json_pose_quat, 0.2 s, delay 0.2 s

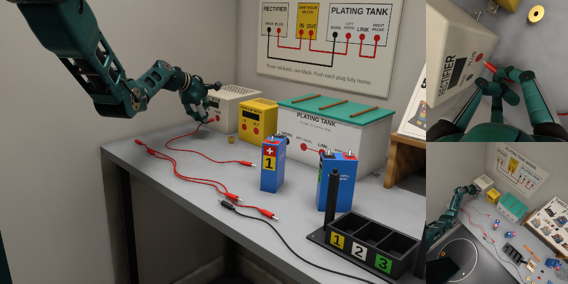R 672 234 57, 47 -3 -88, -88 7 -47, 13, tips 0 29 105, 7 4 150, -6 4 150. Base. Camera -183 -644 437, 67 66 -35, 70 -71 0
{"arm": {"position": [0.672, 0.234, 0.057], "rotation": [0.164, -0.661, 0.711, -0.176], "gripper": 0.013, "thumb": [0.000, 0.029, 0.105], "index": [0.007, 0.004, 0.150], "middle": [-0.006, 0.004, 0.150]}, "base": [0.000, 0.000, 0.000]}

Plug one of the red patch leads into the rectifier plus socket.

{"arm": {"position": [0.679, 0.233, 0.058], "gripper": 0.014, "index": [-0.009, -0.005, 0.137], "middle": [0.006, -0.003, 0.142]}}
